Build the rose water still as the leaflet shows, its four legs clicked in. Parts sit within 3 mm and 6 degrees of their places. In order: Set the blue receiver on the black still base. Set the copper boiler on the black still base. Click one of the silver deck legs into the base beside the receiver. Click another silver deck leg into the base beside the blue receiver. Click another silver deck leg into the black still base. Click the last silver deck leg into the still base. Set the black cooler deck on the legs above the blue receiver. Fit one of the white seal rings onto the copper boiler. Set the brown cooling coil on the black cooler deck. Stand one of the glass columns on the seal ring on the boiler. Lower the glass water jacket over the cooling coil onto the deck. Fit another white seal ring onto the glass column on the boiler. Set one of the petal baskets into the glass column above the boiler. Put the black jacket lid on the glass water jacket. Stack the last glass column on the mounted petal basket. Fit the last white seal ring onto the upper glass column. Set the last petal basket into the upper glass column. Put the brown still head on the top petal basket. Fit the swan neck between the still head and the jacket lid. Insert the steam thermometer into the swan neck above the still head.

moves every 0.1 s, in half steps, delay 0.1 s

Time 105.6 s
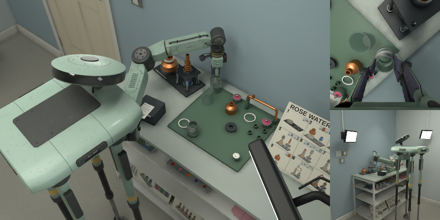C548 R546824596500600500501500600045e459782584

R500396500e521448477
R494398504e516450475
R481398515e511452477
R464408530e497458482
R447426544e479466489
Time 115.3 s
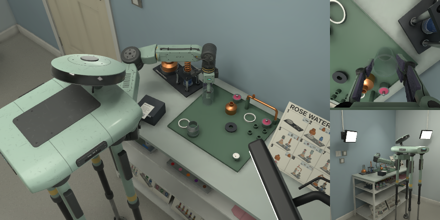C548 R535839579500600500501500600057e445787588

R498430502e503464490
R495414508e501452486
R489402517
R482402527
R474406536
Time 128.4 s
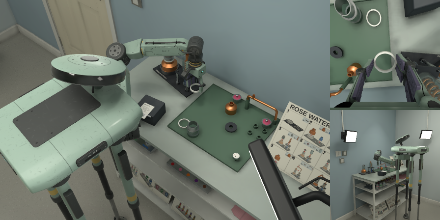C548 R517823576501600500433500575056e430777585

R427472575e431488480
R427474575e437490480
R429474573e447498483
R431474577e455502487
R435474580e465502488
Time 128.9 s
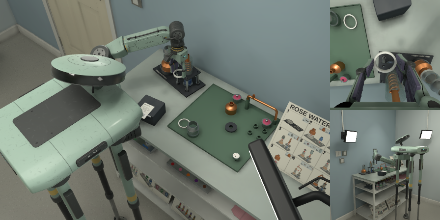C548 R496815598500600500434500575056e410776580

R441474586e480502493
R452474591e496500498
R468476596e516496505
R482478599e535494510
R499482602e555494516
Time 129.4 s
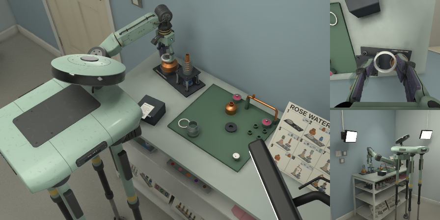C548 R484808623500600499433501575056e411776580

R509490602e567496520
R514506595e569504520
R513524579e557512516
R511534547e529518510
R507534520e504516506
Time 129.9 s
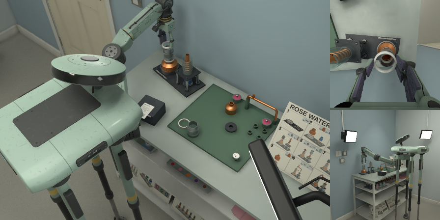C548 R486811645500600499433501575056e426778584

R504522506502500500500
hold
hold
hold
R502502498
R502504498
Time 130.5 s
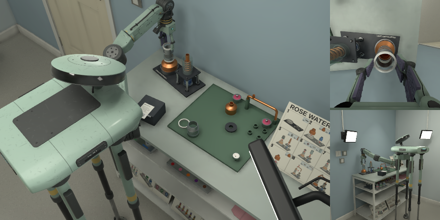C548 R487814646500600500433500575056e426780585

R502508500
R502508500
R500510500
R500510500
R500510500
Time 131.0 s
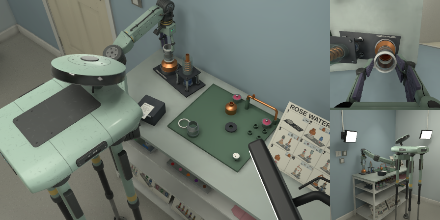C548 R487816645500600500433500575056e425781585

R500510500
R500510500
R500510500
R500510500
R500508500
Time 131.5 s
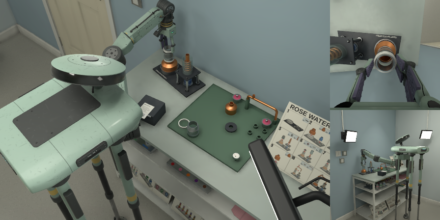C548 R487819645500600500433500574056e424783585

R500508500
R500510500
R500508500
R500500500
hold
hold
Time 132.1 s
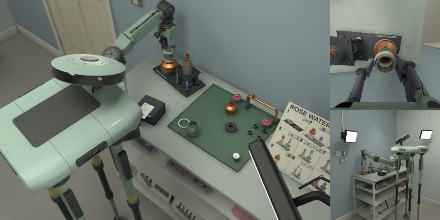C548 R487820645500600500433500575056e424783586

hold
hold
hold
R500500500500500500516
hold
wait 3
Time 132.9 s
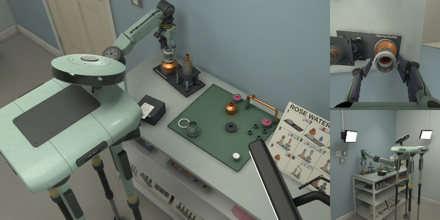C548 R487820645500600500433500575071e424783586

hold
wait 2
R500478498
R504454496
R521434483
R540426469
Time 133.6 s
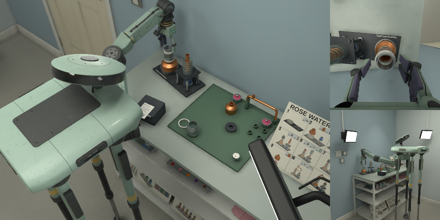C548 R488813645500600500433500574072e427779585

R561442454e538464492
R576462441e540472493
R584482434e540486497
R586496432e540494499
R588504432e542498499
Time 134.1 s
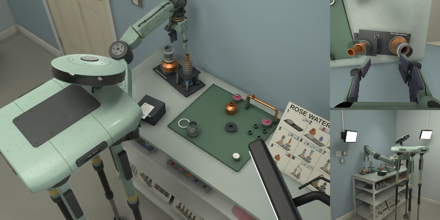C548 R506802630500600500433500574072e437773584

R586510432e544502499
R586516430e546504499
R586520432e550504499
R586522432e554506496
R584522434e558506494
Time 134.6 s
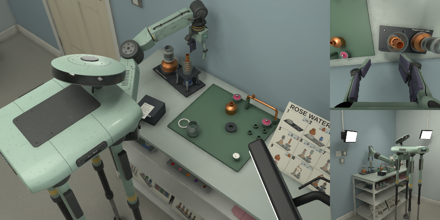C548 R527805613500600500433500575072e448774583

R582522435e557506490
R586522432e565508488
R586522432e569510483
R584524434e571512481
R582532437e567514480
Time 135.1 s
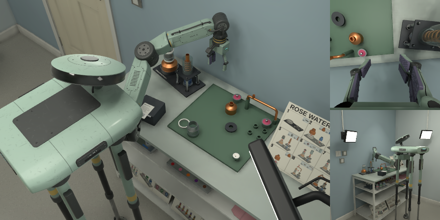C548 R551811595499600500433500575072e465776580

R580542437e567516478
R571552445e557524480
R557560454e543530487
R536560472e524528496
R515548489
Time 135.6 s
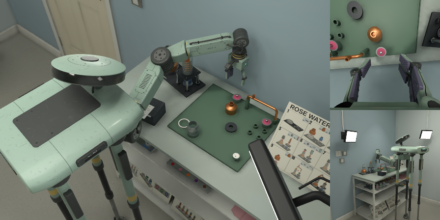C548 R570824579499600500433500575072e482781575

R504526496
hold
hold
hold
R500512502500500500460
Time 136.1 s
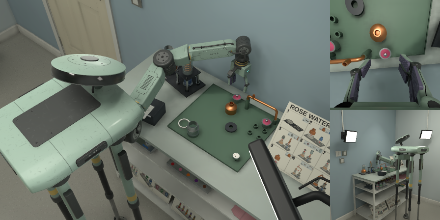C548 R572830578500600500433500574072e483784575

R500524502500500500460
R500538500500500500460
R500546500500500500461
R500548500
R500546500e494518506
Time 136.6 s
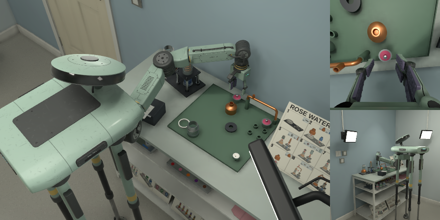C548 R572839578500600500433500575047e483790577

R500536500e496512504
R500524500e496508502
R500514500
R500504500
hold
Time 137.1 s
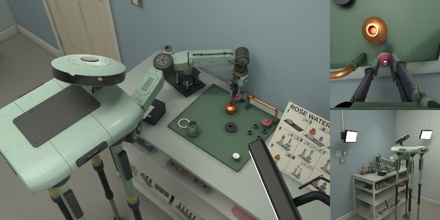C548 R572846578500600500433500574029e482792578

hold
R500500500500500500471
hold
hold
hold
hold
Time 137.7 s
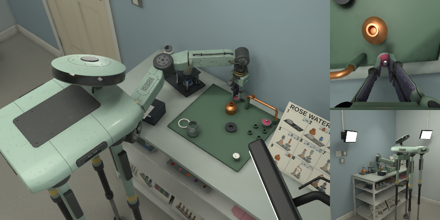C548 R572846578500600500433500574011e482792578

hold
hold
hold
R500496500
R498484500
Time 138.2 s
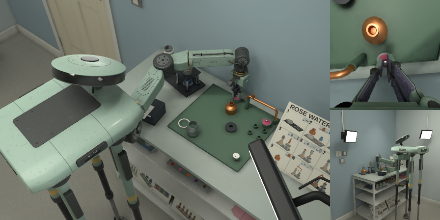C548 R572846578500600500433500574009e482792578

R492468503
R472452506
R449444511
R425446515e427468525
R407456518e412472528
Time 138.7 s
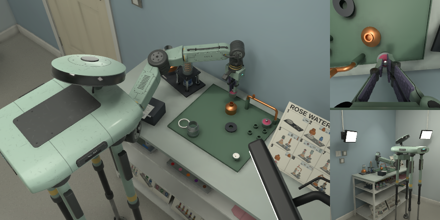C548 R562834580501600501433500574009e472786581

R399464521e404478526
R399468521e405484520
R399470521e407486514
R397470523e404486508
R401470522
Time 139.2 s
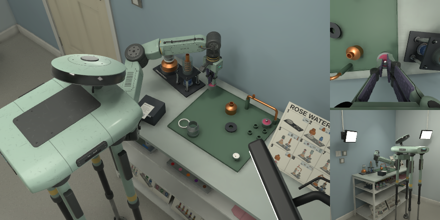C548 R535825586501600501433500574009e446781586

R399470525
R402468528
R402468536e415492489
R409468544e423490485
R411466552e429496485
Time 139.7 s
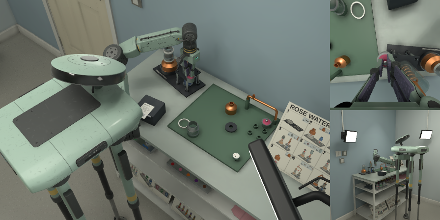C548 R509816594501600500433500575009e422779584

R414466558e439498484
R418468561e444480476
R422468567e452468471
R430466571e467476478
R445468582e491488493
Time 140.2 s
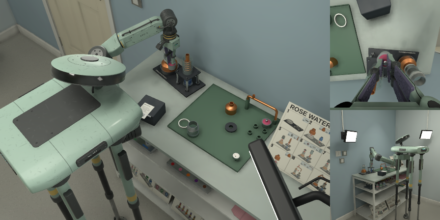C548 R487807612500600500433500575009e408775578

R464474593e518494505
R488478599e547494513
R507482604e569494518
R520490593e579496519
R523500583e579500517
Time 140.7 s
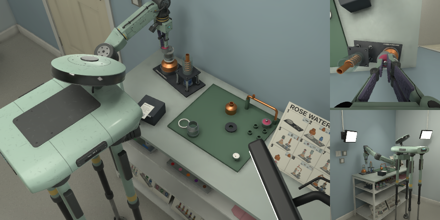C548 R484801637500600499433501574009e422774582

R520514557e555506512
R512526527e518512507
R505518510502500500500
R502506504
hold
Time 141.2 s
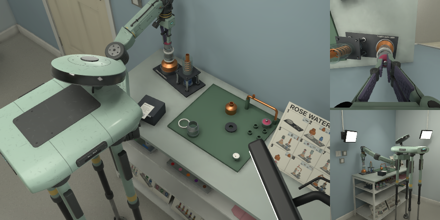C548 R486805646500600500433500574009e429775584

hold
hold
R502502500
R504504500
R502508500
R500510498
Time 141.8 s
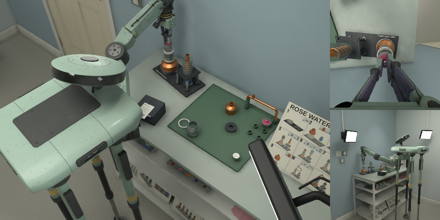C548 R487805646500600500433500574009e429776584

R500512498
R500510500
R500510500
R500510500
R502510500
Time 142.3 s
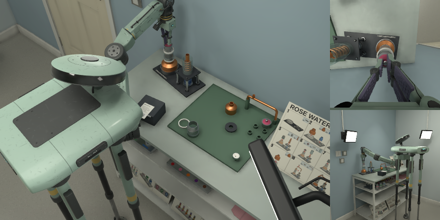C548 R487808645500600500433500574009e428777584

R502510500
R500512500
R500512500
R500510500
R500510500
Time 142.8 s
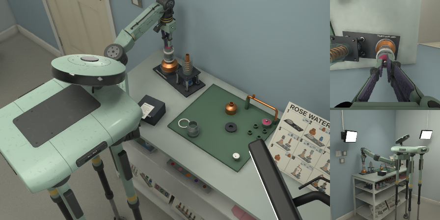C548 R487811645500600500433500574009e427779585

R500510500
R500510500
hold
R500500500
hold
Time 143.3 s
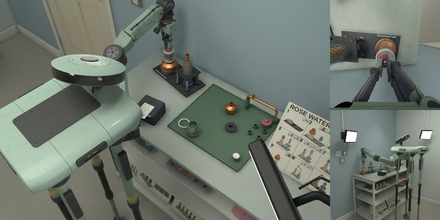C548 R487813645500600500433500574009e426780585

hold
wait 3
R500500500500500500517
hold
hold
hold
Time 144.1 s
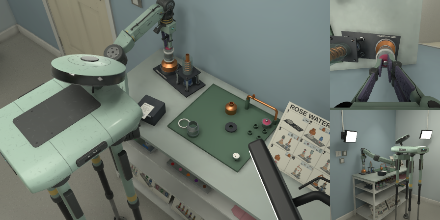C548 R487813645500600500433500574016e426780585

hold
hold
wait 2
R500478498500500500540
R501456492500500500540
R508448463500500500540
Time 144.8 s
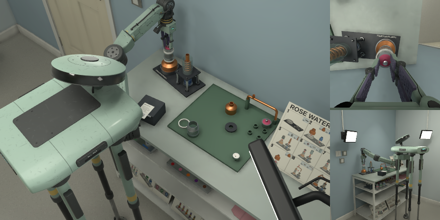C548 R487812645500600500433500574027e427779585

R514458433500500500540
R520482408500500500536e457486487
R521508398e453496489
R523526394e455506491
R523534396e464512494
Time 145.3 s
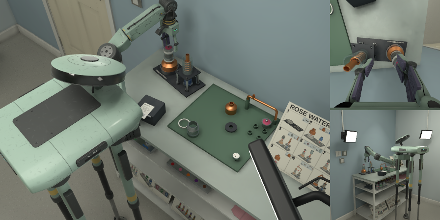C548 R492805624500600501433499574069e417775581

R525538398e474512498
R530538400e484510499
R536538399e498508502
R540538399e508508505
R544538403e519508509
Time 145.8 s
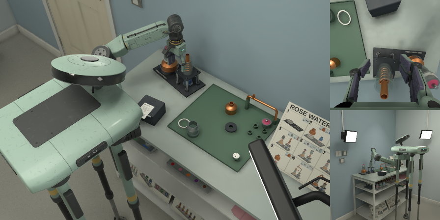C548 R499814599500600501433499574074e414777581

R548540405e531504510
R554540408e543500511
R560538412e555496510
R565538416
R567538417
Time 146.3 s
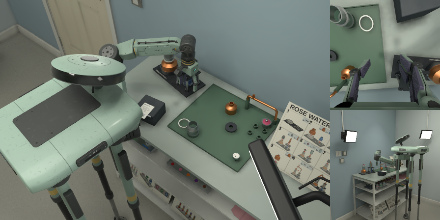C548 R512824575500600500433499574074e424777583

R569538423e581500507
R575538427e588500502
R580536431e594502496
R582536433e598506492
R584536434e599510488
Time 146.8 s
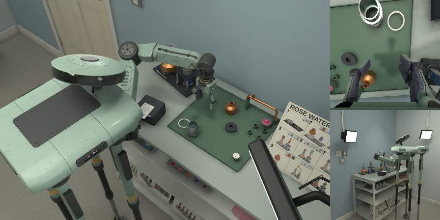C548 R532834554499600500433500574074e447777584

R582536439e597512482
R582536441e597516476
R575532445e583516475
R559526454
R542516471
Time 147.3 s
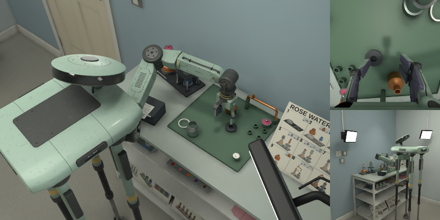C548 R555844536499600500433500574074e477781577

R523508484
hold
R500500500
hold
R500502500
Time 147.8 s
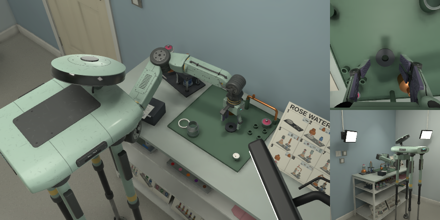C548 R559846533500600500433500574074e480782576

R500514500
R500528500
R500534500
R500530500
R500518500
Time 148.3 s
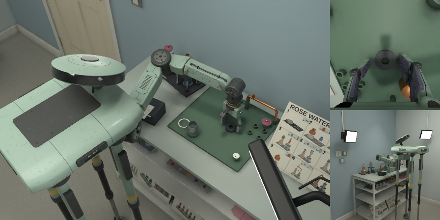C548 R559852533500600500433500574074e480786577

Re500494498
hold
hold
R500500500500500500474
hold
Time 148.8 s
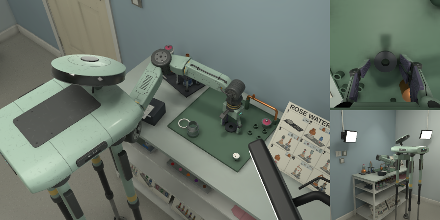C548 R559853533500600500433500574074e480785577

hold
hold
hold
hold
hold
